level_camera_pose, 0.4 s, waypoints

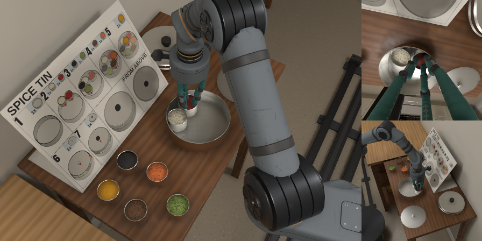R 25 865 613, 0 100 0, -37 0 93, 32. Camera 914, 0 85 53, 100 0 0
R506716403500600500463500593032

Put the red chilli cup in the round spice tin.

R506716403500600500463500593022
